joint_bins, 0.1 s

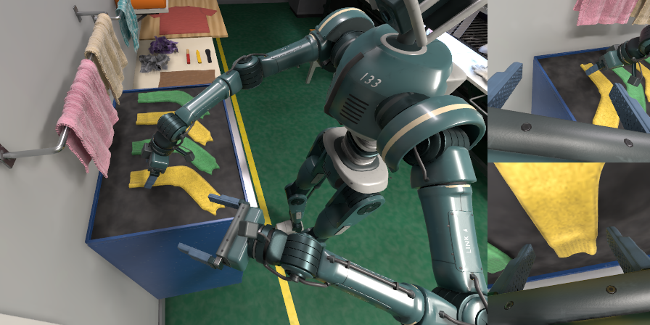R joints 75 -3 -81 38 -128 62 -134, 693 -14 991, 50 1 -87, 0 100 1, 90. L joints 15 66 -15 116 78 -26 172, 534 264 1161, 80 -54 -24, -56 -83 0, 110. Torso joints 505. Base. Camera 506 489 1639, -14 -60 -79, -98 18 4

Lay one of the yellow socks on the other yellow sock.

128 127 128 125 128 126 127 209 128 128 128 128 128 128 128 255 128 128 128 128
